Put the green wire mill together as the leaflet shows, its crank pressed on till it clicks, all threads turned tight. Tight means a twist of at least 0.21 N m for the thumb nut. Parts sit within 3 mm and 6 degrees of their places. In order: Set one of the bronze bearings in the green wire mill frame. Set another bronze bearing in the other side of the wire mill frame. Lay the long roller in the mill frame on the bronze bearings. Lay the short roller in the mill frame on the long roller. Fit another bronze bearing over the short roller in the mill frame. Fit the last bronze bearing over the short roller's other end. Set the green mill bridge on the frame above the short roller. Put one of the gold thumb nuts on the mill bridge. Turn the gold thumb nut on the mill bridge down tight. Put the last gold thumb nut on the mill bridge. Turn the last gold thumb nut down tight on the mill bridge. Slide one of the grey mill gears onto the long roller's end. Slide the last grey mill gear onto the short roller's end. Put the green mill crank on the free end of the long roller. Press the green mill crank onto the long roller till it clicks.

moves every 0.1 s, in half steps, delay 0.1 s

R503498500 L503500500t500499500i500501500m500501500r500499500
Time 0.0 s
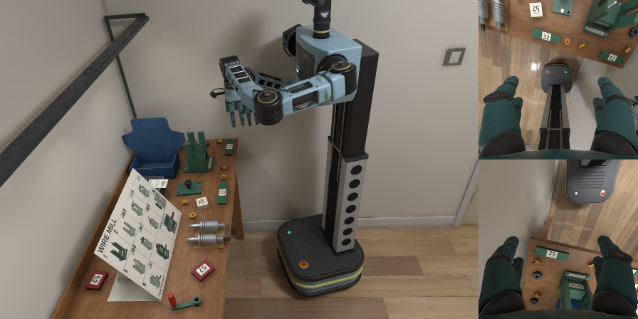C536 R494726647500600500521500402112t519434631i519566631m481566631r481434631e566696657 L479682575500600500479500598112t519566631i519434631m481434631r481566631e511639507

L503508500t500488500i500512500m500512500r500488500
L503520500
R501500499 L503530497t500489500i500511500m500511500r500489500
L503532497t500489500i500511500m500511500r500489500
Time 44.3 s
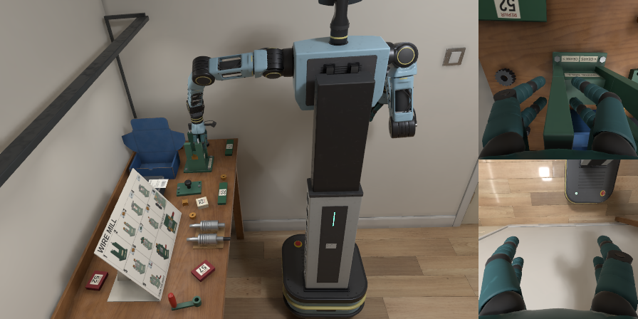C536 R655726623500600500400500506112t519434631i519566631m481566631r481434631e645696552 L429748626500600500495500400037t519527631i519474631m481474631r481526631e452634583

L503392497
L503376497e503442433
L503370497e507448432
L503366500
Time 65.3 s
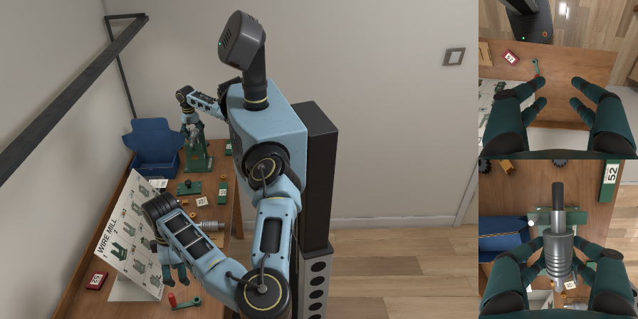C536 R423728614501600501600499495036t519474630i519527631m481527631r481475631e483678565 L444688388501600500504500400037t519527631i519474631m481474631r481526631e497639334

R503554497
R503546497
R503536497501500501500
R504522496
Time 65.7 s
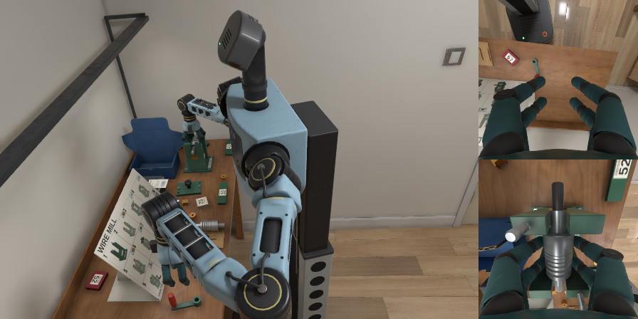C536 R423739614501600500600499495036t519474630i519526631m481527631r481475631e482679564 L444688388500600500504500400037t519527631i519474631m481474631r481526631e497639334

R503512494
R503502497
R504498498
R504496501
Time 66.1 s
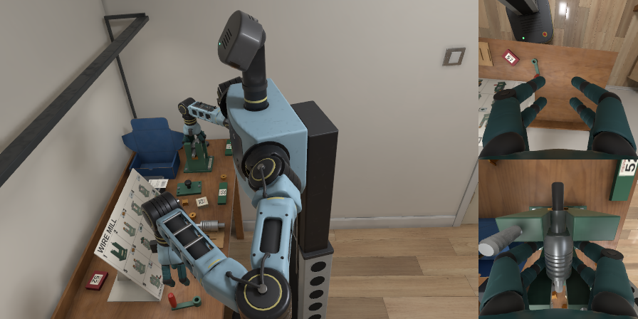C536 R423742614500600501600500495036t519474630i519526631m481527631r481475631e481680563 L444688388501600500504500400037t519527631i519474631m481474631r481526631e497639334

R504498501
R503498503
R503498503
R503498500
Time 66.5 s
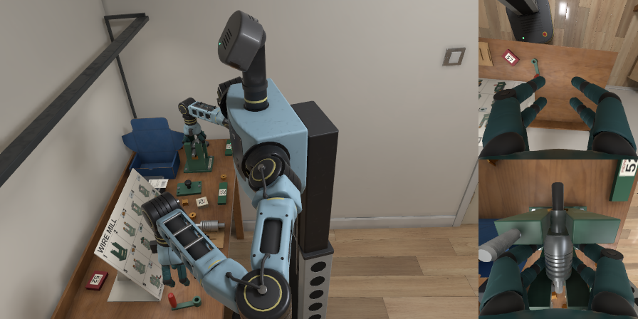C536 R423742614500600500600500495036t519474630i519526631m481526631r481475631e481680563 L444688388500600500504500400037t519527631i519474631m481474631r481526631e497639334

R503500500
R503500497
R503502497
R503504497
R503506497
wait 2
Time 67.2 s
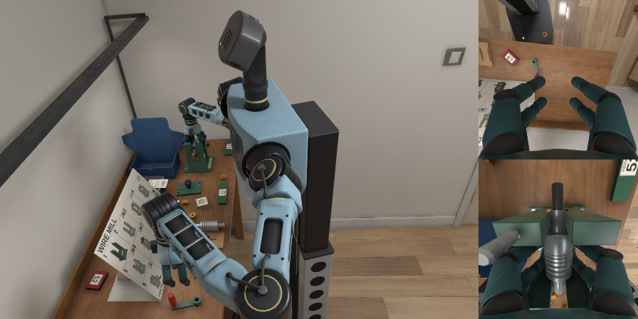C536 R423743614500600500600500495036t519474630i519526631m481526630r481475630e480680563 L444688388500600500504500400037t519527631i519474631m481474631r481526631e497639334

R503498497
R503492497
R503488497
R504486498
R504488501
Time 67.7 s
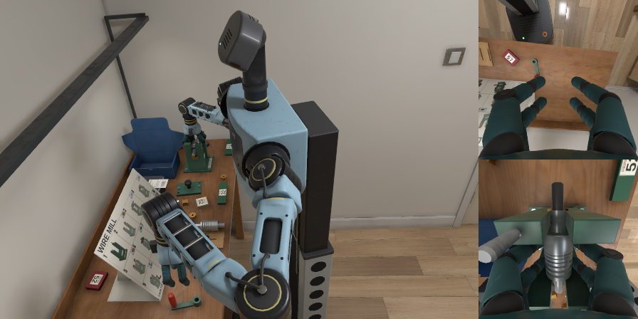C536 R423742614500600500600500495036t519474630i519526631m481526631r481474631e480680563 L444688388501600500504500400037t519527631i519474631m481474631r481526631e497640334

R503490503
R503492503
R501494499
R503496494
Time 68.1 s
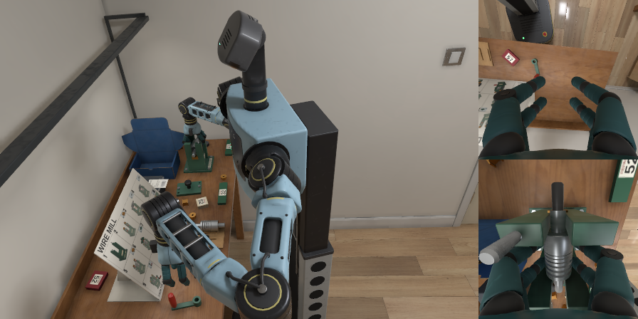C536 R423742614500600501600500495036t519474630i519526631m481526631r481474631e481680563 L444688388501600500504500400037t519527631i519474631m481474631r481526631e497639334

R502496491
R502494491
R502494491
R504494493
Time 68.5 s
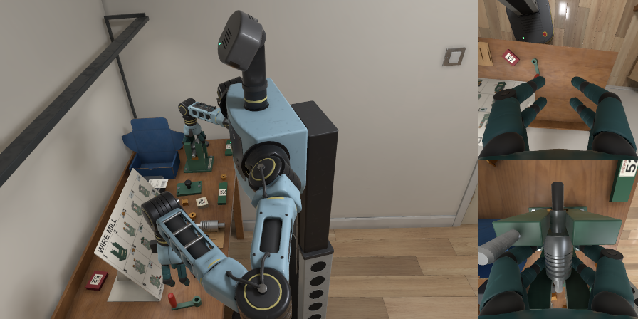C536 R423743614500600501600500495036t519474630i519526631m481526631r481474631e481680563 L444688389501600500504500400037t519527631i519474631m481474631r481526631e497639334

R504496496
R503496497
R503496500
R504498498
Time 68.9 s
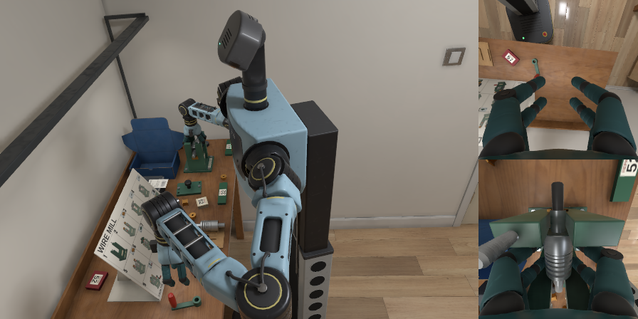C536 R423744614500600501600500495036t519474630i519526631m481526631r481474631e481680563 L444688388501600500504500400037t519527631i519474631m481474631r481526631e498639334

R503498497
R503496497
hold
hold
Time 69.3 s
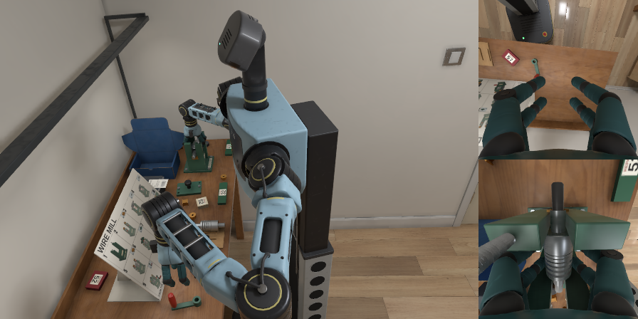C536 R423745614500600501600500495036t519474630i519526631m481526631r481474631e480680562 L444688388501600500504500400037t519527631i519474631m481474631r481526631e497639334

hold
R503502497t500515496i500474490m500475491r500525491
R503508497t500501500i500501500m500501500r500501500
R503508497t500498500i500502500m500502500r500498500
Rt500496500i500504500m500504500r500496500
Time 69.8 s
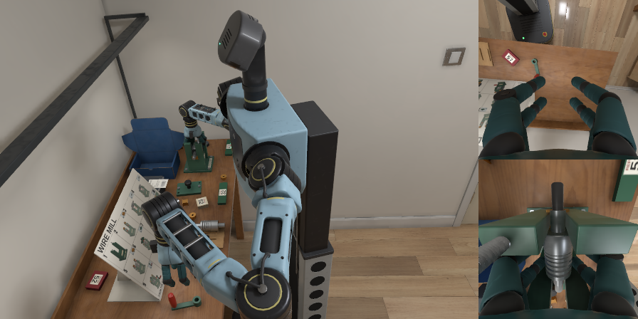C536 R423746614500600501600500495039t519473631i519528631m481528631r481473631e480681562 L444688388500600500504500400037t519527631i519474631m481474631r481526631e497639334

Rt500492500i500507500m500507500r500492500
Rt500492500i500507500m500507500r500491500
Rt500495500i500505500m500505500r500494500
hold
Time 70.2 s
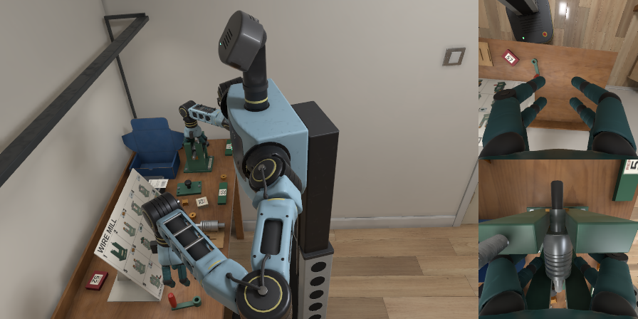C536 R423746614500600501600500495053t519465630i519534631m481534631r481466631e480681562 L444689388500600500504500400037t519527631i519474631m481474631r481526631e497639334

hold
hold
hold
R503500500
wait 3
R501478499
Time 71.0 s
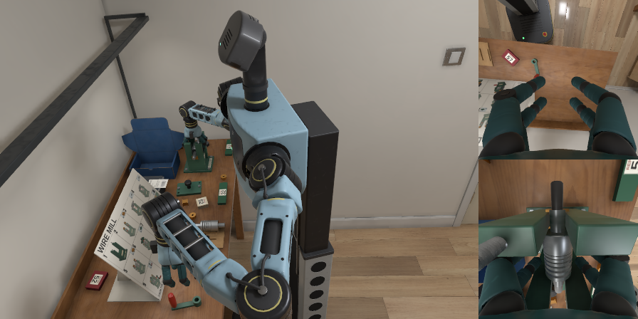C536 R423746614500600501600500495054t519464630i519535631m481535631r481464631e480681562 L444688388500600500504500400037t519527631i519474631m481474631r481526631e497639334

R501454499
R501422499
R503400500e517484517
R503386500e515480522
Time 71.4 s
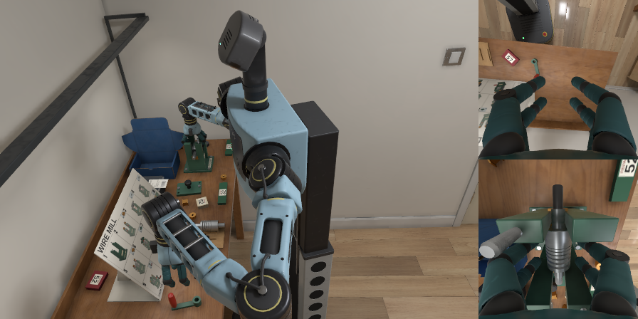C536 R423740614500600501600500495054t519464630i519535631m481535631r481464631e481680563 L444688388501600500504500400037t519527631i519474631m481474631r481526631e497639334

R504386493500496500500t500501500i500498500m500498500r500502500e514480520
R508416464500486500500i500500501m500500501r500501500
R514452430499472499500i500500501
R523494397499460499500t500500501i500501500
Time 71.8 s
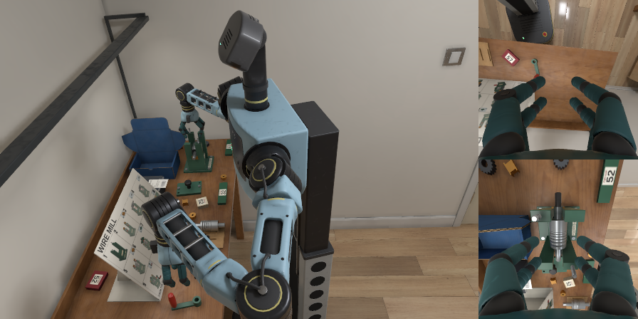C536 R424722613500600502600500497053t519465630i519535631m481535631r481465631e484678565 L444688388500600500504500400037t519527631i519474631m481474631r481526631e497639334

R527522377499452499500
R529540365499448499500m500500499e572528452
R529544362497446500500e573520455
R529546362496446499500e570512458
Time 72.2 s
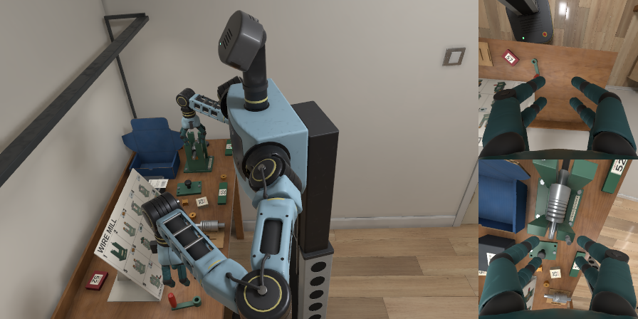C536 R427724594500600503598500522054t519465631i519535631m481535632r481465631e494683559 L444689388501600500504500400037t519527631i519474631m481474631r481526631e497639334

R529546362496444499500e564508458
R529548362496446499500e560502463
R529548362497446500500e555498469
R530546361497446500500
